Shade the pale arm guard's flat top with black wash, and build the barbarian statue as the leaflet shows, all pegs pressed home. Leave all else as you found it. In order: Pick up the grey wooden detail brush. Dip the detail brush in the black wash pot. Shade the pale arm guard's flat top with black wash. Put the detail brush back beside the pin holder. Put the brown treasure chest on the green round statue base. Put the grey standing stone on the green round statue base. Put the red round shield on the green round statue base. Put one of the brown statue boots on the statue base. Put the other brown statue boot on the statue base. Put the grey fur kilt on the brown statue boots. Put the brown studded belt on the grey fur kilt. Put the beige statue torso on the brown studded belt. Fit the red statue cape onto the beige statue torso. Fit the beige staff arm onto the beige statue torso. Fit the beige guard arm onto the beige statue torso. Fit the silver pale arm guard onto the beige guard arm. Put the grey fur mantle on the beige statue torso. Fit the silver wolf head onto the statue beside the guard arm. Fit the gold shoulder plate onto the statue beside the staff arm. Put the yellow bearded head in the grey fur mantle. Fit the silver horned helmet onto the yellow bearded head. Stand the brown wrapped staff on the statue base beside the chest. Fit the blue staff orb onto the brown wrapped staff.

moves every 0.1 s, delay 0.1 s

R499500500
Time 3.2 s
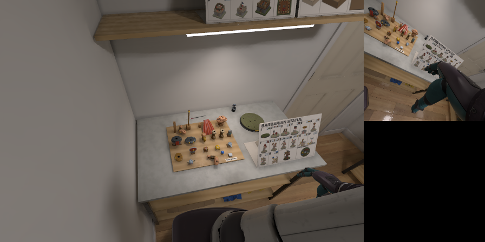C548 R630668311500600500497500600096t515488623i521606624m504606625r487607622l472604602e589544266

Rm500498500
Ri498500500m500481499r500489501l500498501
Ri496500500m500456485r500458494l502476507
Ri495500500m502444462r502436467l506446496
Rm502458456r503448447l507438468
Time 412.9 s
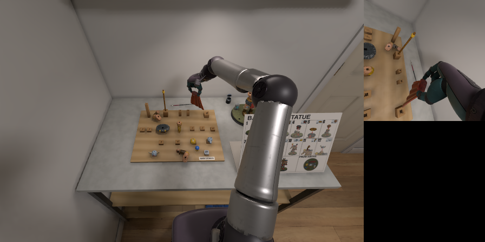C548 R515645431508599509419501559021t516521624i516571625m506545563r490543556l478542551e557569331

R503499500500475500500
R503499500500475500500
R503499501500476500500
R503500501500476500500
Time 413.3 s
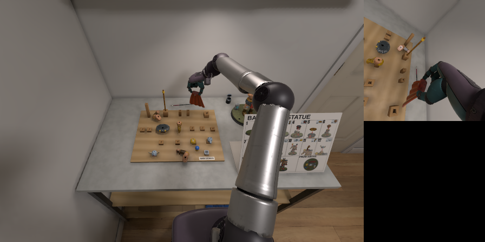C548 R517645432505599511405501530021t516521624i516571625m506545563r490543556l478542551e559578336

R503500501500476500500
R503500500500477500500
R503499500500479500500
R502499499500483500500
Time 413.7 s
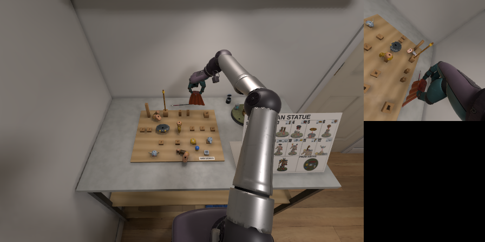C549 R517645433502599512400501506021t516521624i516571625m506545563r490543556l478542551e555588341

R502499499500488500500
R501499499500492499500
hold
hold
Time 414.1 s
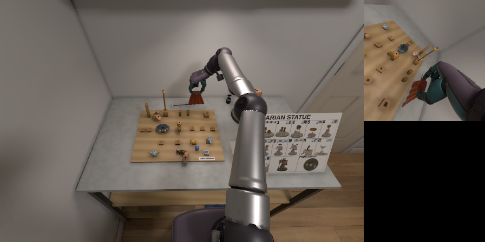C549 R518644433500599513400501492021t516521624i516571625m506545563r490543556l478542551e551594344

hold
hold
hold
hold
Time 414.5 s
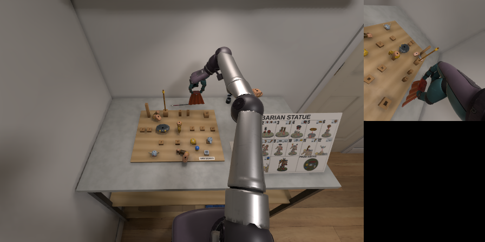C549 R518645433501599512400502491021t516521624i516571625m506545563r490543556l478542551e550594345

hold
R500499498
hold
hold
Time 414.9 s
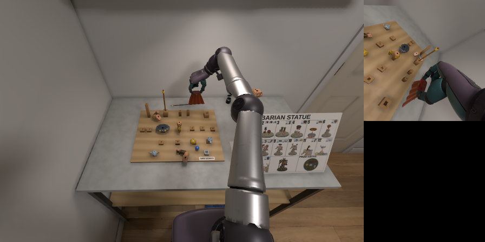C549 R517645433501599512400502491021t516521624i516571625m506545563r490543556l478542551e550594345

hold
R500497498
R500491498e499495501
R500482498e498488502
R501472498e497482502
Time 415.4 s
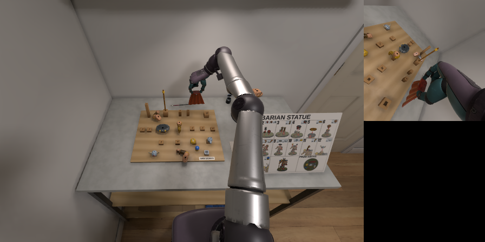C549 R517643433501599512400502491021t516521624i516571625m506545563r490543556l478542551e550592344

R501472498e496481502
R500475498e497481502
R500479498e498482502
R500480498e498482502
